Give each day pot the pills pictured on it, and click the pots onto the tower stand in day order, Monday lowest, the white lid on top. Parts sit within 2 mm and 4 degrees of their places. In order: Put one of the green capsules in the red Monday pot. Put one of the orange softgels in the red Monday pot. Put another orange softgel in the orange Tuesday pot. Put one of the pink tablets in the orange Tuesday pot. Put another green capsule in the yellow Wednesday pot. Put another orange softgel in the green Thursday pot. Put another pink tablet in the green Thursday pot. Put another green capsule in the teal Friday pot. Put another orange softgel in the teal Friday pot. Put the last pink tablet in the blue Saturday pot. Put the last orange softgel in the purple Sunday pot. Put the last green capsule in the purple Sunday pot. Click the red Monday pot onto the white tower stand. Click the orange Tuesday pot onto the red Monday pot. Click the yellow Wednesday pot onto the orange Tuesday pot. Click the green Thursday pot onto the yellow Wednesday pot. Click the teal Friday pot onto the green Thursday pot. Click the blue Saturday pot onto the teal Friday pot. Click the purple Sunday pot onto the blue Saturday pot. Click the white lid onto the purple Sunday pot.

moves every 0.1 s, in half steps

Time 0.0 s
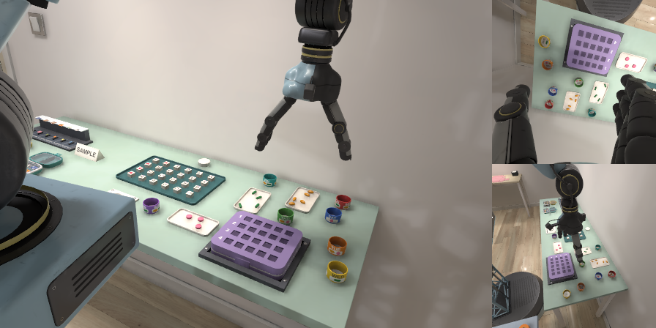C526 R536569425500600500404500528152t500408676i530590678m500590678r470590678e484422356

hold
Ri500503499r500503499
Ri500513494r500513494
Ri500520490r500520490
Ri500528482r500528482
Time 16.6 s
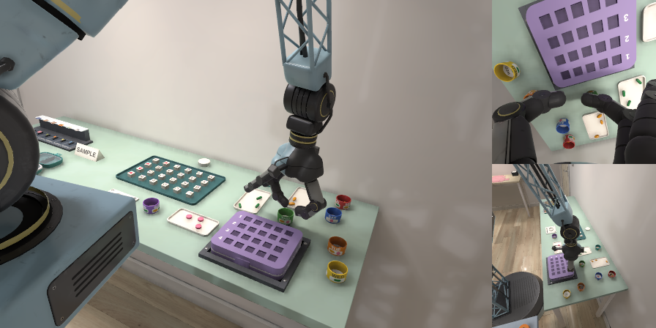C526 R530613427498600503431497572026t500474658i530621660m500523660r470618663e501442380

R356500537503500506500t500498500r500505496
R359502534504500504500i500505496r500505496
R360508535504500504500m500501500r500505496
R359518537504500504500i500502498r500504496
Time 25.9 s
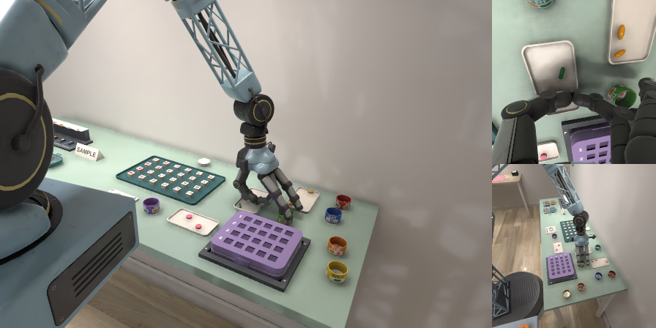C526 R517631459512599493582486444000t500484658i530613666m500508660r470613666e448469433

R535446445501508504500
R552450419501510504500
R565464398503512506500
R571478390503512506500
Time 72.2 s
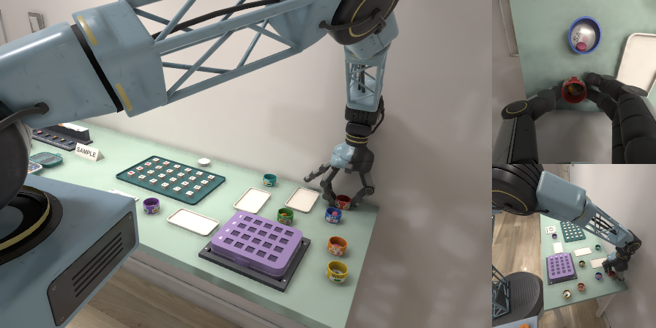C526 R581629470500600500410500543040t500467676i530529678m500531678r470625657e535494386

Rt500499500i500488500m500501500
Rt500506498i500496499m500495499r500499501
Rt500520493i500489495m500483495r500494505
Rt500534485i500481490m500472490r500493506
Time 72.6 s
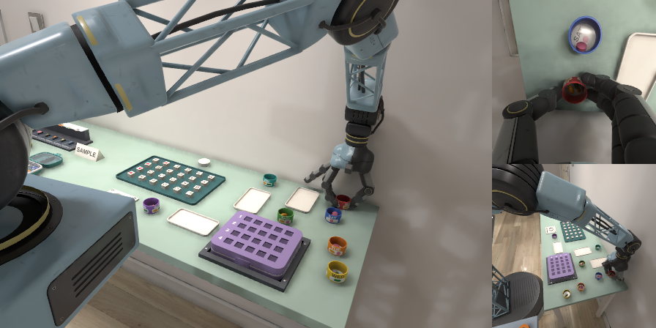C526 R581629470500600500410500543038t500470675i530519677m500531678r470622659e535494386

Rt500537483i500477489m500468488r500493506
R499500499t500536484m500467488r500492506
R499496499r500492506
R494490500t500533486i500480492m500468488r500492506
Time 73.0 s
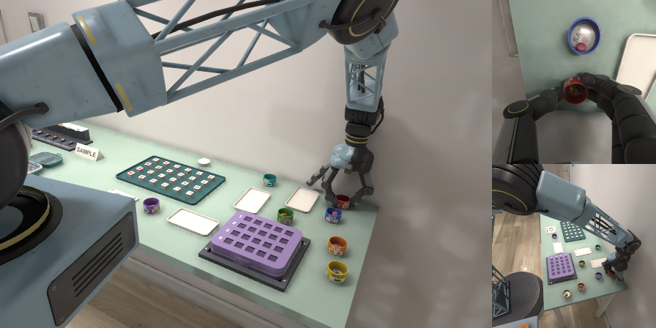C526 R581629470500600500410500543037t500471675i530519676m500531678r470613666e535494386

R476480499t500528489i500484494m500472490r500492505
R452470497t500525491i500487495m500474492r500492505
R415462494r500492505
R388458493i500486495r500492504e463420497
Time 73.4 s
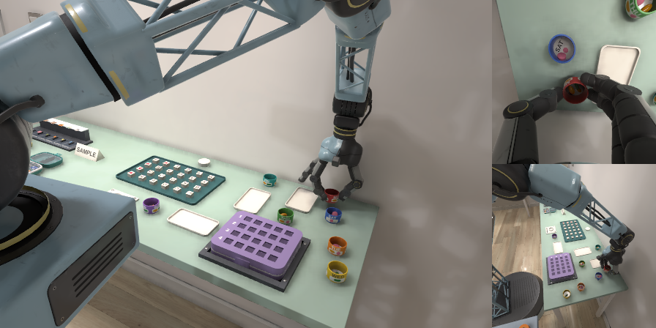C526 R568623469500600501410500543037t500471675i530519676m500531678r470604672e532485385

R370464491e456418499
R364472491t500529489i500484494m500471490e452426506
R363484490t500528489r500495502e449436514
R364492491r500495502e448444518
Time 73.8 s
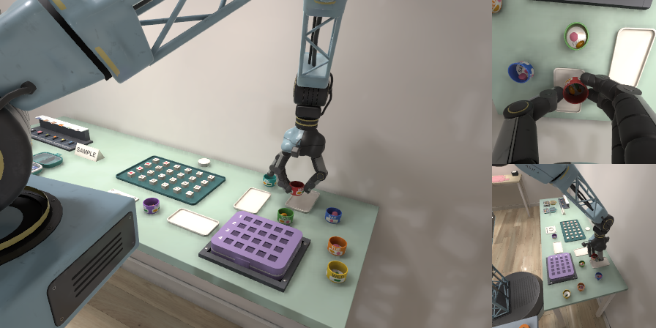C526 R541618467501600501410500543037t500471675i530519676m500531678r470597675e522469386

R364496491t500532487i500481492m500468488e445452524
R363498493t500535485i500478491m500465487e443456528
R363500490t500533486i500480492m500467488e441460531
R363500490m500466487e438464531
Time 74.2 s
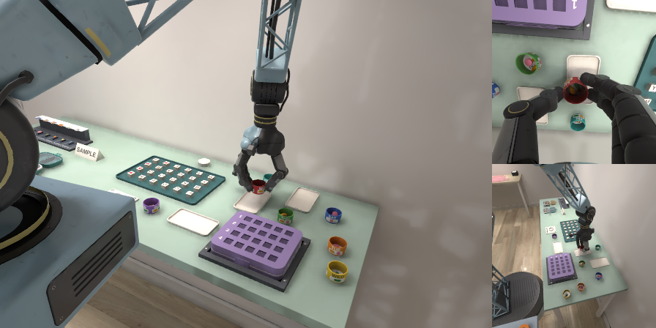C526 R513618465501600501410500543037t500472675i530519676m500531678r470594676e510459392

R364500491
R364498491t500527489i500484494m500471490r500498501
R364498491t500530488i500483493m500469489r500499501
R364498491t500525491i500487495m500473491
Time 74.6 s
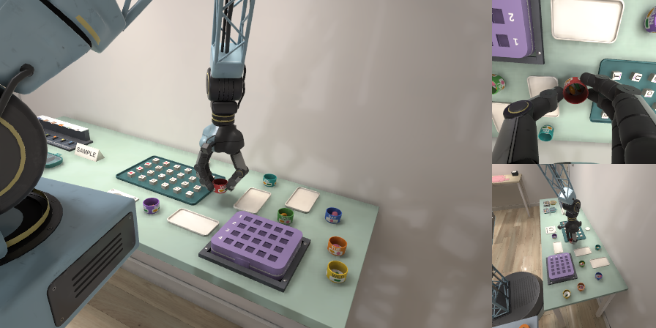C526 R486618463500600500410500543037t500471675i530519677m500531678r470593677e495452399

R364500491t500528489i500484494m500470489
R364500491
R364500491
R364498491t500532487i500481493m500468488r500501499
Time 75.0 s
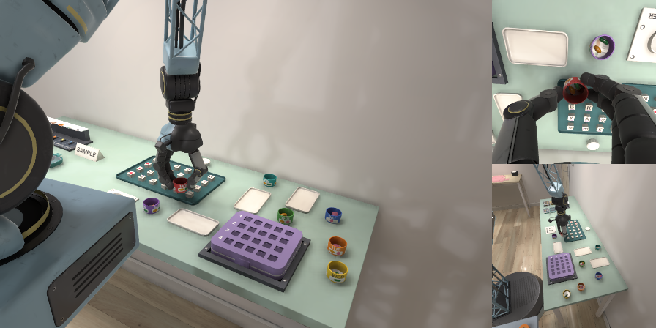C526 R458618461500600500410500543037t500471675i530519677m500531678r470593677e477447407

R363498490t500535484i500479491m500465486
R363500490
R364506491e414500530
R370512491e417506530
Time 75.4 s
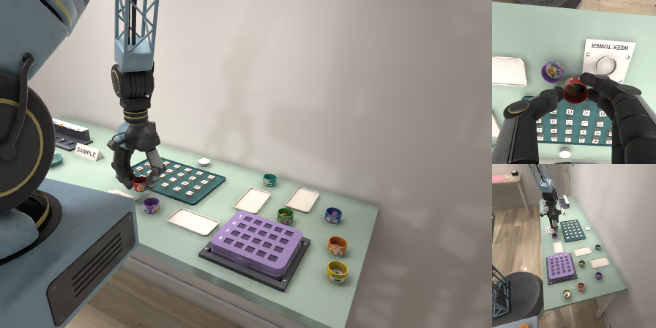C526 R430618459501600500410500543037t500472675i530519677m500531678r470594676e458445413

R390518491
R412522494
R448518496t500532486i500481492m500466487
R476514499t500529488i500484494m500469488r500499500
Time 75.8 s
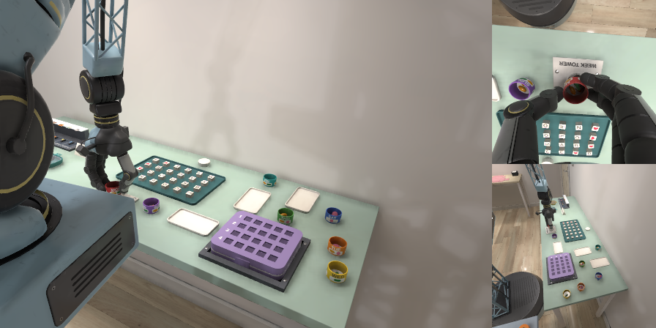C526 R415622458501600500410501543037t500472675i530519677m500531678r470594676e444448418

Rt500526490i500486495m500471489
R500502500t500524491i500488496m500473490
Rr500501500
hold
hold
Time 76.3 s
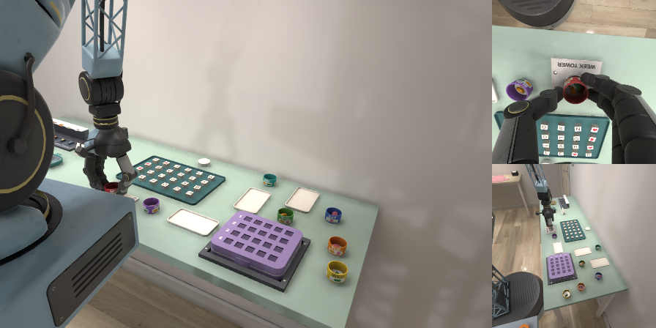C526 R414623458500600500410500543037t500471675i530519677m500532678r470594676e443449418

R500506500
R500514500
R499518501
R500516503
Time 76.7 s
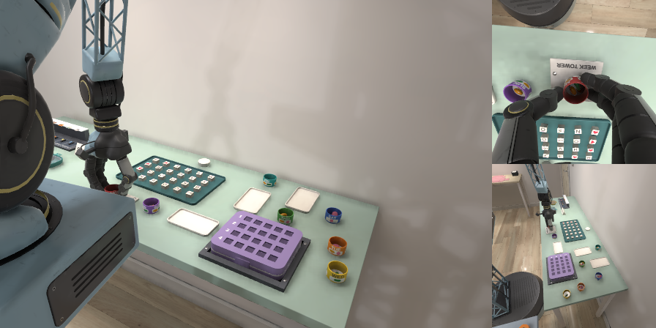C526 R414625458500600500410500543037t500471675i530519677m500532678r470594676e443450420

R500510500
Rt500528489i500485494m500470489
R499504499t500531487i500482493m500467487
Rt500535485i500479492m500464486
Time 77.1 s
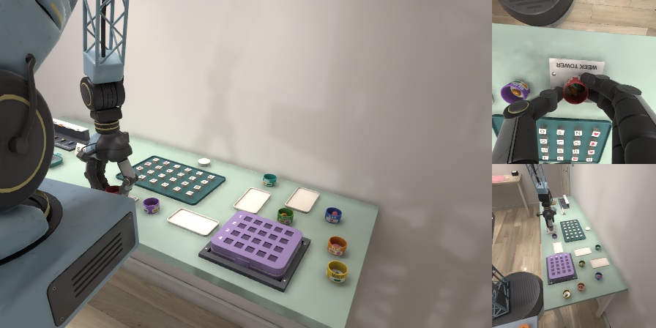C526 R414626458500600500410500543037t500471675i530519677m500531678r470594676e442451421

hold
R499508499i500480492
R499512499
R499516499
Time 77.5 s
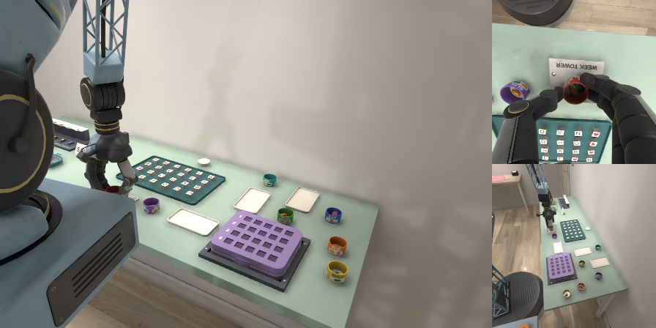C526 R414627458500600500410500543037t500472675i530518677m500531678r470594676e442451421

R499520499
R499522499t500535484i500478490m500468489
R499524499
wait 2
R499512499
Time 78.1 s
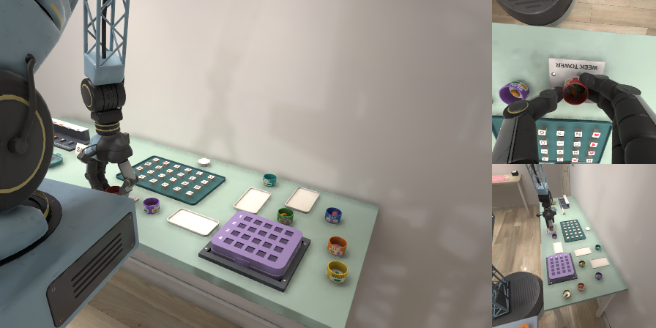C526 R415627458500600500410500543036t500471675i530517676m500531677r470594676e442452421

R499504499
R500500497
R500496497
hold
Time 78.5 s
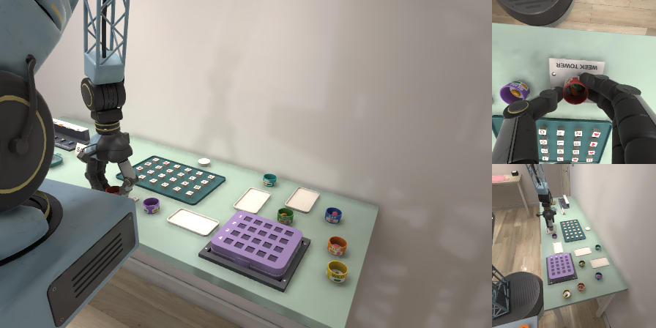C526 R415627458500600500410500543037t500472675i530518676m500531678r470594676e443451421

hold
R500500500500500500500
hold
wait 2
Rt500522492i500486494m500480494
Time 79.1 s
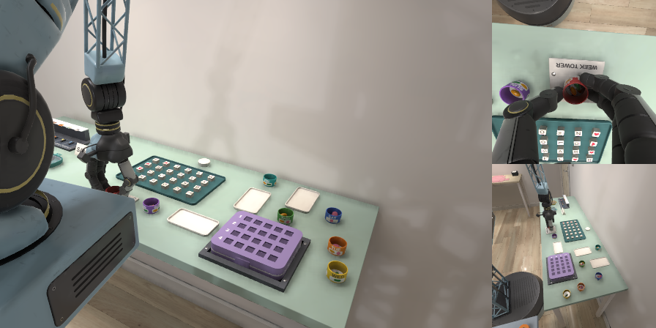C526 R415627458499600500410499543037t500471675i530518676m500532678r470594676e443451421

Rt500504499i500498499m500496499
R499500499t500499500i500501500m500500501
Rm500501500
R500500497499500499500t500500499
Rt500500499i500501500
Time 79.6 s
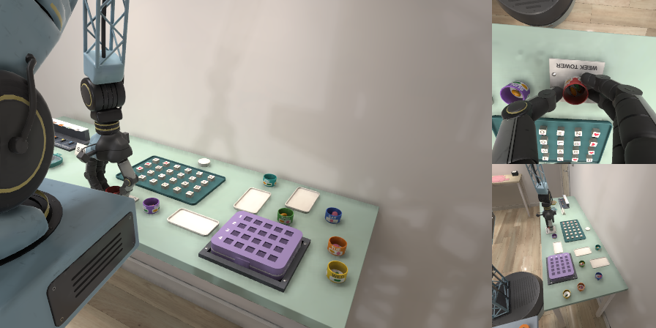C526 R414627458500600500410500543042t500469675i530520677m500534678r470594676e442451421

R500500500t500497500i500504500m500503500
Rt500491501i500513501m500507500r500514493
Rt500486501i500521501m500512500r500517491
Rt500486501i500520501m500511500r500517490
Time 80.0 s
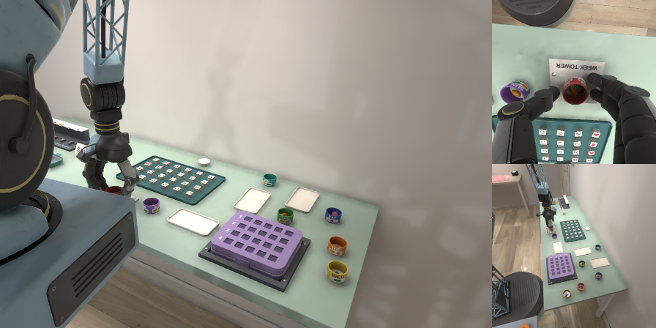C526 R414627458500600500410500543054t500462675i530531677m500540678r470604672e442451421

Rt500492501i500513501m500506500r500516489
Rt500497500r500514489
Rt500499500m500499500r500511492
Rm500498500r500506495
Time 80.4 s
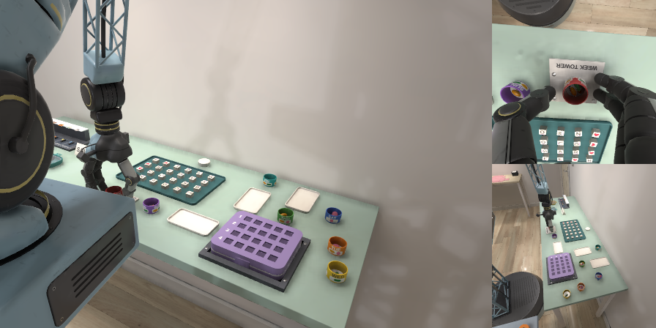C526 R414627458500600500410500543068t500455676i530543678m500546678r470621659e442451421

hold
Rr500501499
R500494500
R500478500
R500458500
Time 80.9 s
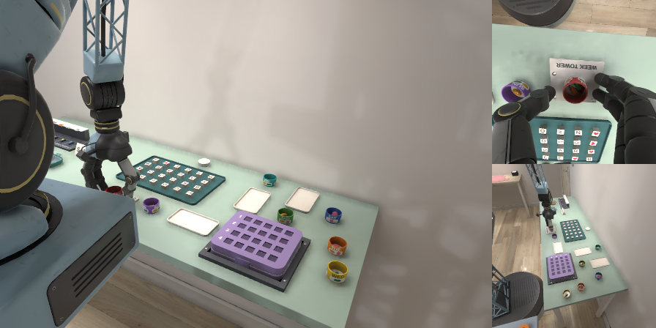C526 R414625458500600500410500543066t500454676i530543678m500544678r470624657e443450420

R504436499
R518430493
R545446486
R578472479500498500500
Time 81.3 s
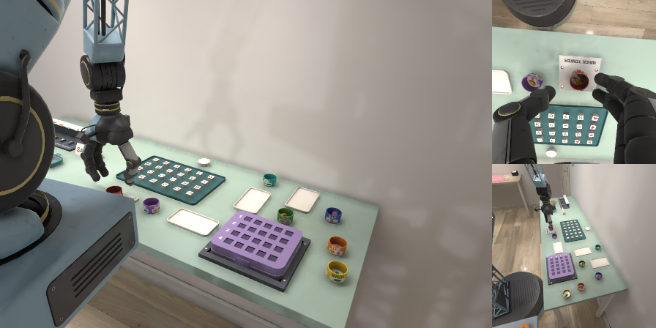C526 R418612457500600500410500543066t500454676i530543678m500544678r470625657e449441410

R609490473
R629498465500498500500
R637500462500498500500
R637502462497496500500
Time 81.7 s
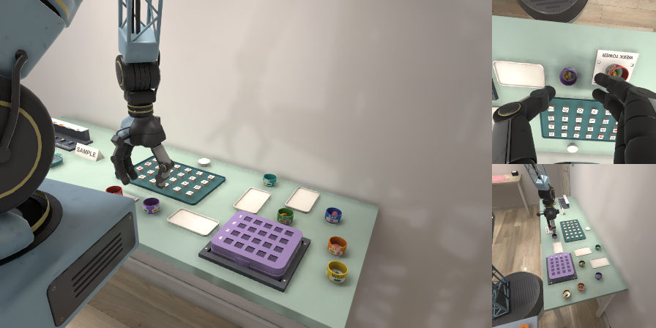C526 R443611451500600501409500541066t500454676i530543678m500544678r470625657e463438403

R636500463
R636500463499498499500
R636500463501498499500e585502446
R636500463e585506444
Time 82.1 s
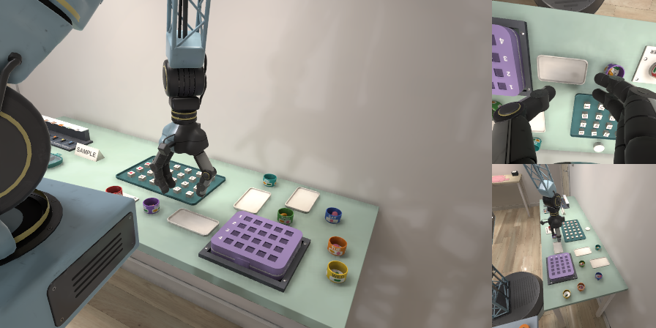C526 R470611443500600500408500539066t500454676i530543678m500544678r470625657e481438393

R636500463500498500500
R636500463499496499500
R636500463
R636500463
